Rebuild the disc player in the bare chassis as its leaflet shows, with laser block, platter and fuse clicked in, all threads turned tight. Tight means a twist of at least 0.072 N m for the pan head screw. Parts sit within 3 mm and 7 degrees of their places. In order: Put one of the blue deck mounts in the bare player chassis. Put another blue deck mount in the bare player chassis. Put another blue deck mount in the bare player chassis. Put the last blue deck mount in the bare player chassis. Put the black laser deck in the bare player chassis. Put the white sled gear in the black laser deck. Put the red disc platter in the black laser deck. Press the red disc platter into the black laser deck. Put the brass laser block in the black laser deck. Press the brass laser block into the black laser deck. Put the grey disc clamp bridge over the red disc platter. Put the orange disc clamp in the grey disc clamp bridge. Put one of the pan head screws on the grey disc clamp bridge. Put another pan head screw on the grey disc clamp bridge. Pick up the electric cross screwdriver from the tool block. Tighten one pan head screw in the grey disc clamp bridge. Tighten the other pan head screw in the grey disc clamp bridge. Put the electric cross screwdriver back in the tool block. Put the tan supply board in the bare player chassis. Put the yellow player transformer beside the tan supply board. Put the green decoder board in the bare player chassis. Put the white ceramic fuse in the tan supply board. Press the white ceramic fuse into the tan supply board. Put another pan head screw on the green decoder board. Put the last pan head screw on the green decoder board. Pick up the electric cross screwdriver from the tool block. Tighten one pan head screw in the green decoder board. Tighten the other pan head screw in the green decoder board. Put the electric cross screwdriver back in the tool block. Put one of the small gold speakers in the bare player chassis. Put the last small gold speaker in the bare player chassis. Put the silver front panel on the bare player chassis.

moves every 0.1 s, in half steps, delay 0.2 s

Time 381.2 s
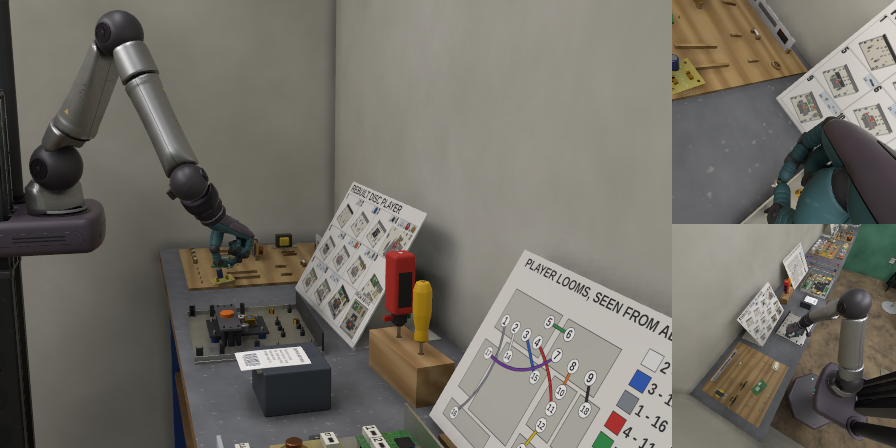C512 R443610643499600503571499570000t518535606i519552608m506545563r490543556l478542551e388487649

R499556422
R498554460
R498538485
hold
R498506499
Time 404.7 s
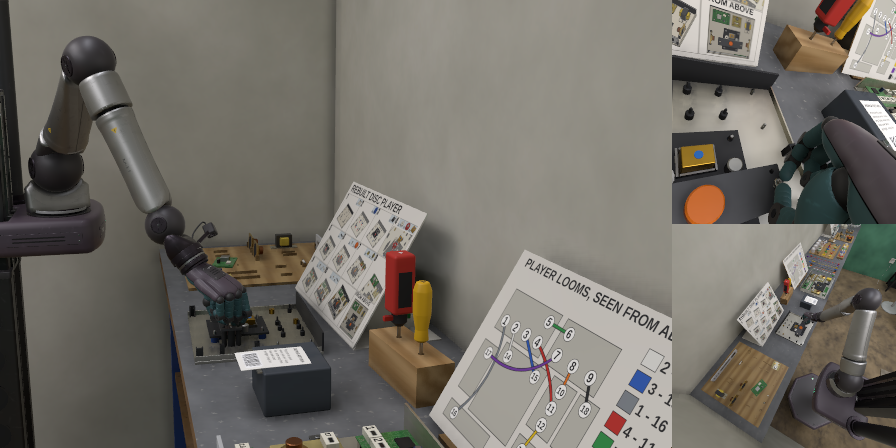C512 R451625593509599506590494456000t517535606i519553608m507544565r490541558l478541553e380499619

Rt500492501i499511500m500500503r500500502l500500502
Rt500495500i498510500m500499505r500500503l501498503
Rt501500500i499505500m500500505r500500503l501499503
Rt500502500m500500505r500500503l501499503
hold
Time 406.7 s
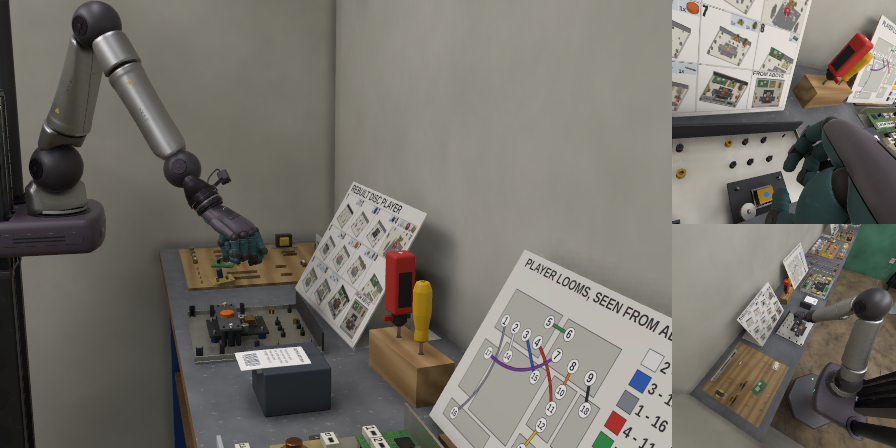C512 R454601623509599506590494456009t517530607i518564608m507544574r490540566l478539559e376480649

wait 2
Rt500499501i499501502
Rt501494508i499509511m499501511
Rt501479517i501524517m498513534
Rt500466515i505535512m498541546
Rt498469507i506529503m501554536
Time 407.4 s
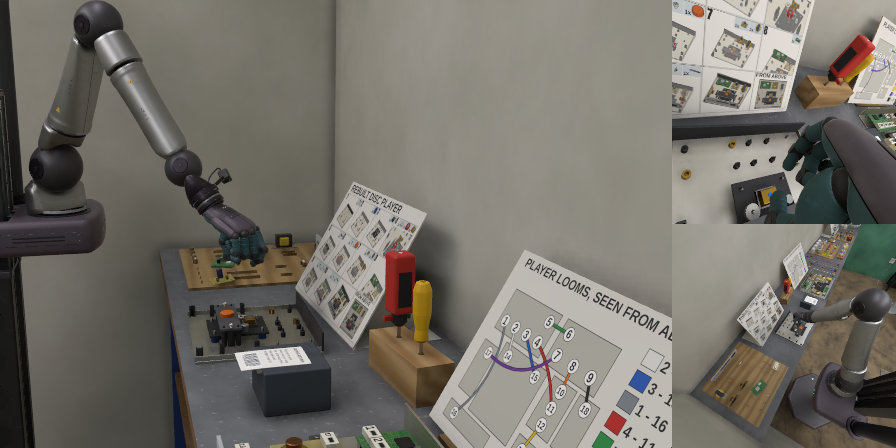C512 R454601623509599506590494456035t518516621i517583624m505550600r490540566l478539559e376480650

Rt498480500i505515499m502545515
Rt498491499i503506499m502525502
Rt499495499i501502500m500511499
hold
B500498500
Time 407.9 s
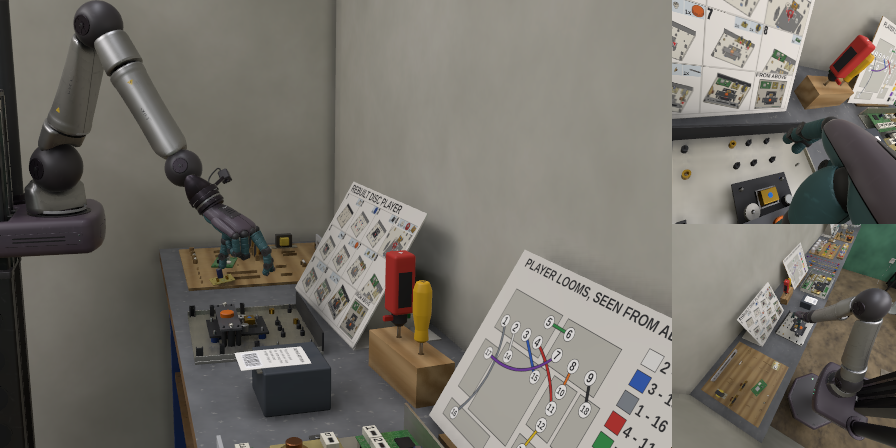C512 R454601623509599506590495456096t516488623i524606624m506605626r490540566l478539559e376480650

B499492500
B498481500
B496470500
B495460501
B494451501
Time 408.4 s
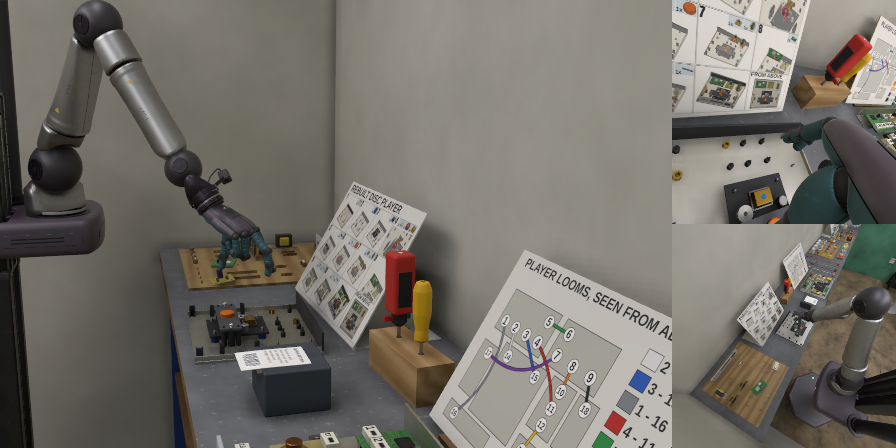C512 R455601617509599506590494456096t516488623i524606624m506606625r490540566l478539559e377480643

B494444501
B493438501
B492434501
B492431501
B492430501
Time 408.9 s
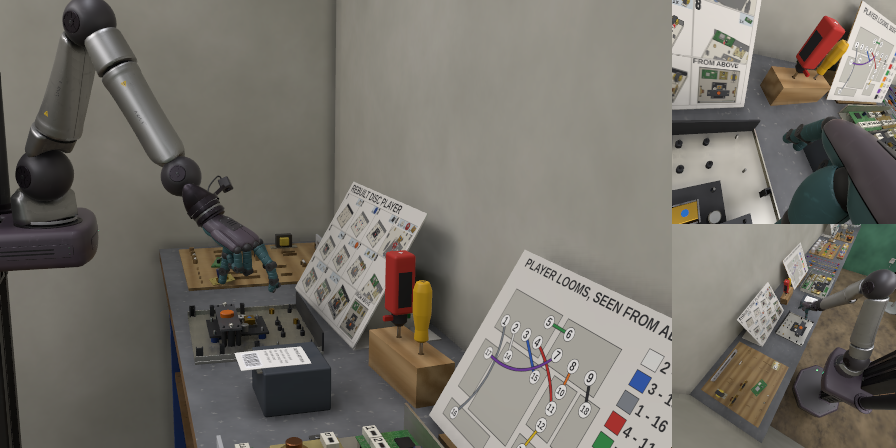C512 R460601588509599506590494456096t516488623i524606624m506606625r490540566l478539559e382480614

R498500499 B492431501
B492433500
B493438500
B493444501
B494451501
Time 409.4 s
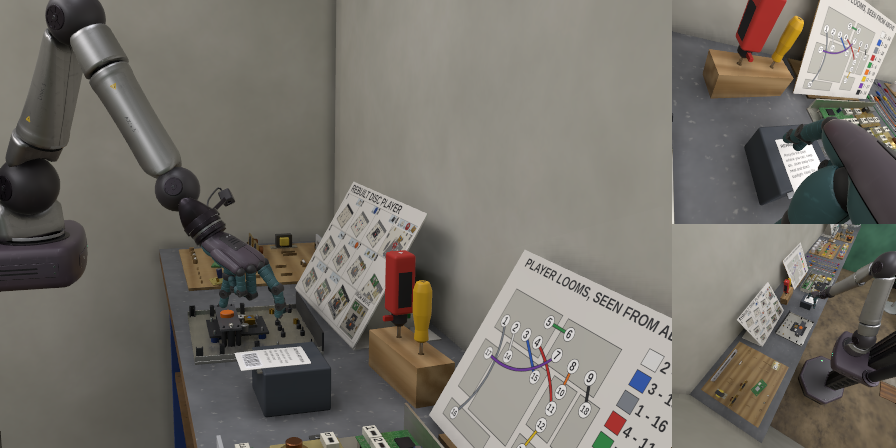C512 R467601549509599506590495456096t516488623i524606624m506606625r490540566l478539559e388480579

B495459501
B497469500
B498480500
B499491500
hold
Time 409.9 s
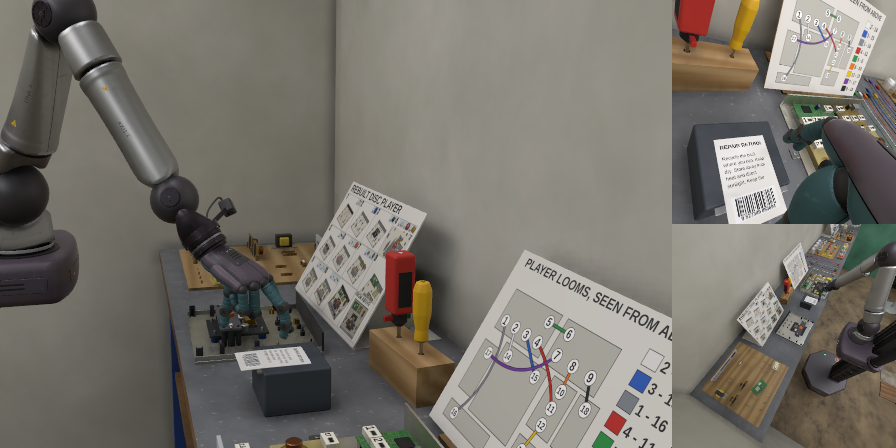C512 R470601533509599506590495457096t516488623i524606624m506606625r490540566l478539559e391480560

hold
R503496516t499509501i500491501m500490500 B500500500
R513492533t499512501i500488501m500488500
R527482567t500515501i500487500m500488500
R539474598t500513500i500489500m500488500
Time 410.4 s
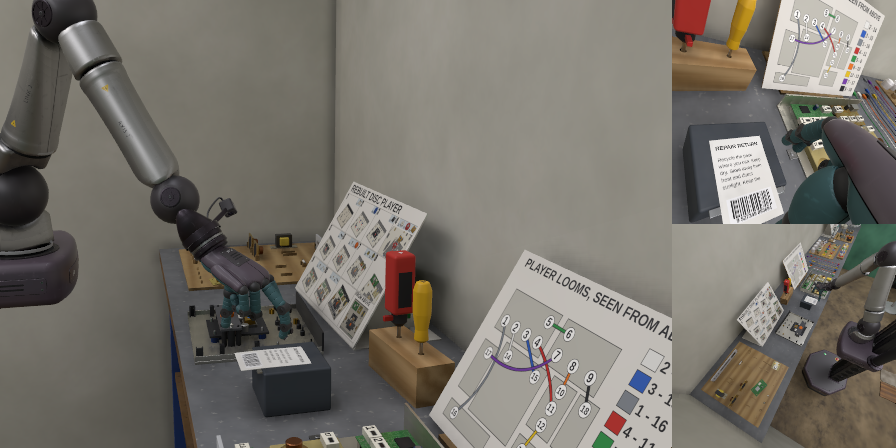C512 R470601535509599506590495457087t515496624i523597626m506598625r490540566l478539559e392480561

R550456621t500504500i500499500m501497500
R556438631t500506500i500497500m500496500r500500499
R562418624i500495500m500495500r500500501
R565404615500498500500i500495500m500495500r500500501
R569392593500488500500t500501500i500499500m500499500
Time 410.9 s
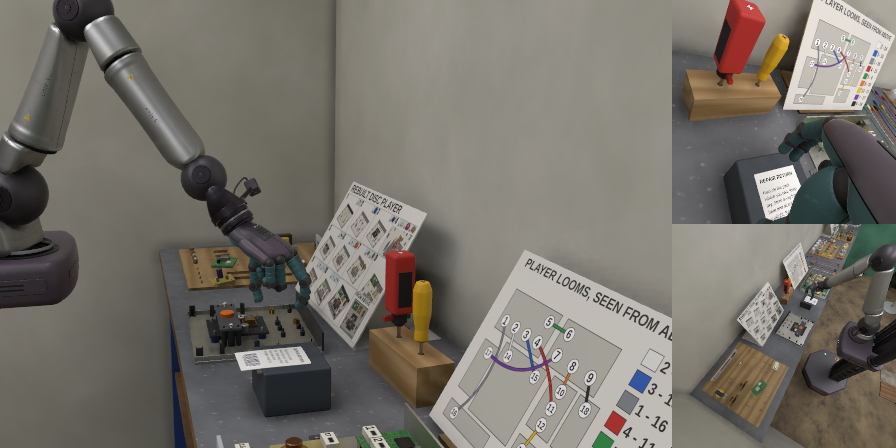C512 R480592557509599506590495457064t515509624i523587625m506587625r490540566l478539559e392478580

R573386573499474502500t500506500i500498500m500498500r500500499
R579386550497456503500t500499500i501500500m500499500r500500499
R585390531496444505500t500504500i500497500m500497500
R592400514494434505500t500498500i500499500m500499500
R597414503496426505500
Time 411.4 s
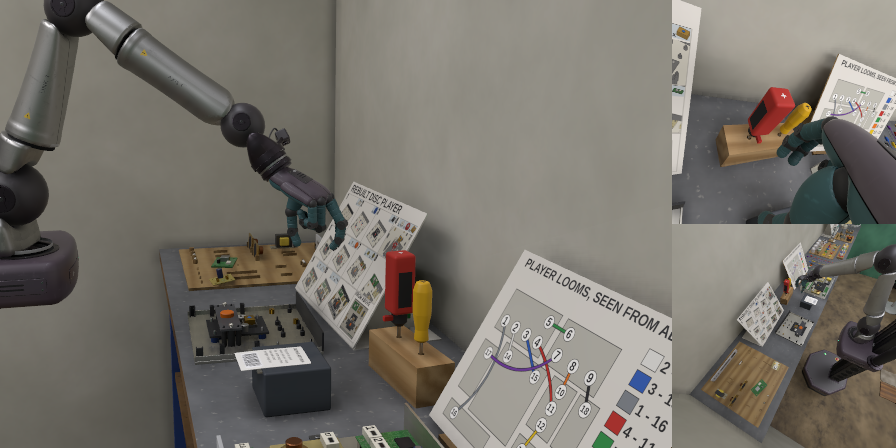C512 R496570572506600505597496475057t515512624i524584625m506584625r490540566l478539559e389477577

R603436492495422503500r500500501
R608458483496422501500
R607490479496424501500
R603518478496430501500
R588550481496442499500
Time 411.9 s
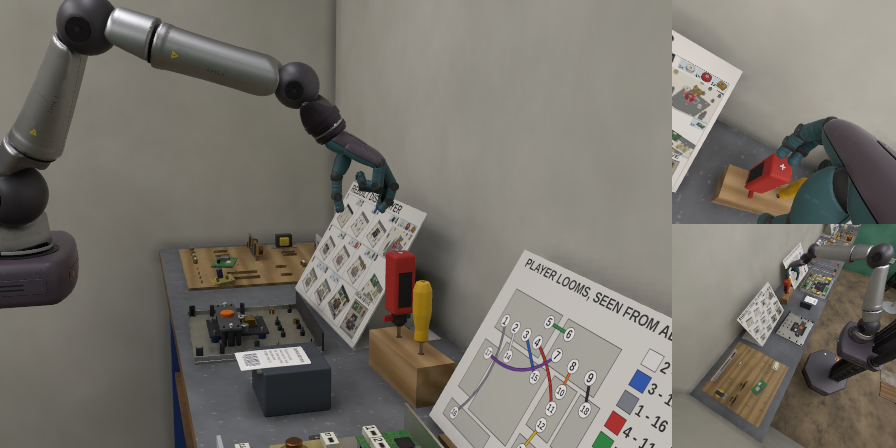C512 R519559570500600502595500532058t515510624i524583625m506583625r490540566l478539559e405488558

R569568486497456497500
R542572492499474497500
R520560496
R504540499
hold
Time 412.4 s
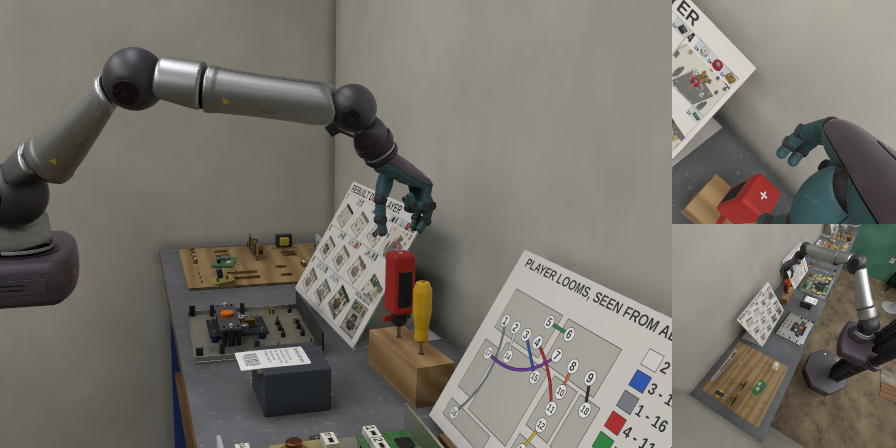C512 R531571568500600500584500554058t515510624i524583625m506583625r490540566l478539559e421507551

hold
hold
hold
hold
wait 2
R498498499
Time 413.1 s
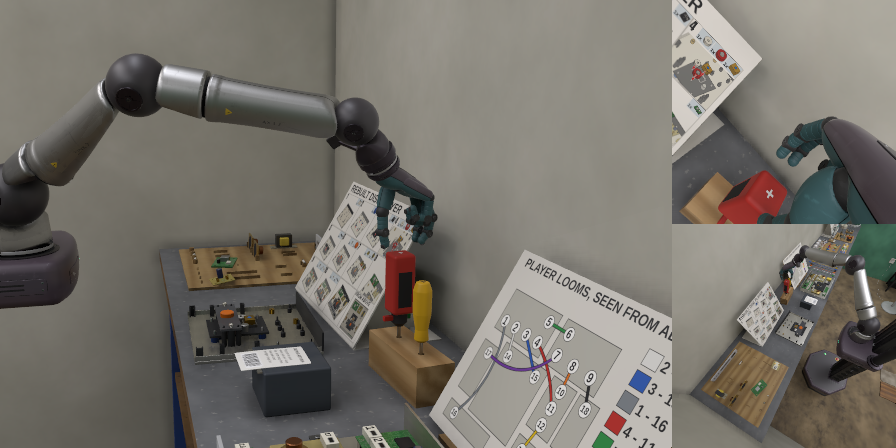C512 R531573568500600500584500554058t515510624i524583625m506583625r490540566l478539559e422508550

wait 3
R497504497498510499500
R495512494498522499500
R496516492498528499500
R495518494500528500500
R497524497500520500500
R496536499
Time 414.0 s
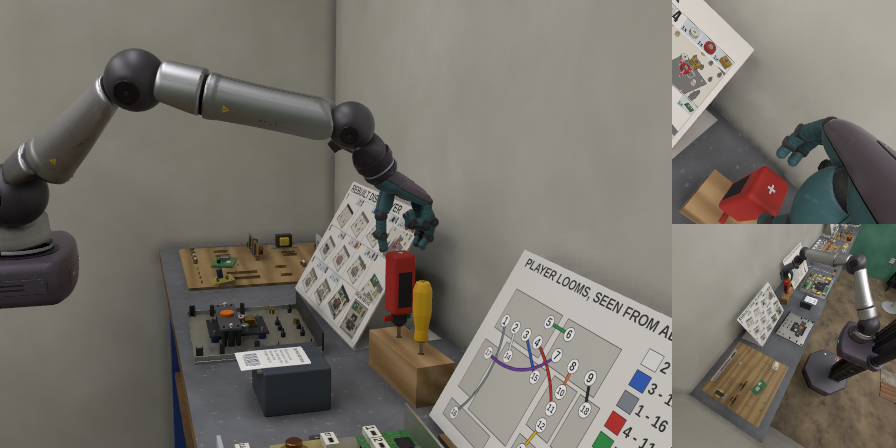C512 R530575566500600499591500543058t515510624i524583625m506583625r490540566l478539559e420505552

R496548499
R498554499
R496552499
R497542501
R498526499
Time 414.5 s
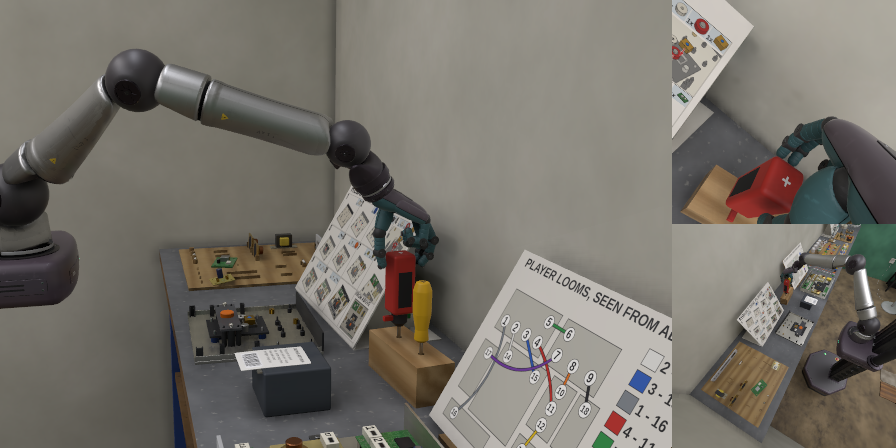C512 R530584566500600500592500538058t515510624i524583625m506583625r490540566l478539559e422507552

hold
hold
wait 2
Rt500505500i500495500m500495500
hold
Rt500505500i500495500m500495500
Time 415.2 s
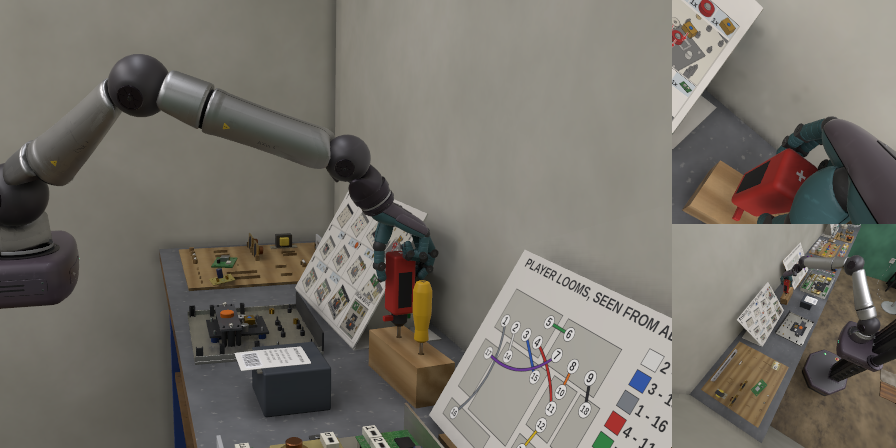C512 R530588566500600500592500538057t515511624i524583625m506583625r490540566l478539559e422508551

Rt500504500i500495500m500495500
Rt500504500i500495500m500495500
Rt500504500i500495500m500495500
Rt500504500i500495500m500495500
Rt500499500i500499500m500498500
